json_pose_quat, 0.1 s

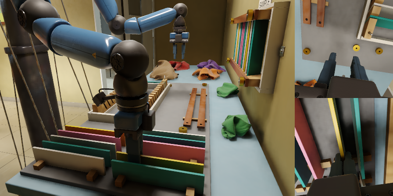R 523 -369 53, 0 0 -100, 1 -100 0, 6. L 527 339 194, 0 0 -100, -100 0 0, 32. Base. Camera 667 -728 328, -28 90 -32, 96 28 -3
{"right": {"position": [0.523, -0.369, 0.053], "rotation": [0.002, 1.000, 0.005, -0.001], "gripper": 0.006}, "left": {"position": [0.527, 0.339, 0.194], "rotation": [0.000, 0.707, -0.707, -0.001], "gripper": 0.032}, "base": [0.000, 0.000, 0.000]}

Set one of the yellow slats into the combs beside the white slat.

{"right": {"gripper": 0.000}, "left": {"position": [0.527, 0.338, 0.193]}}
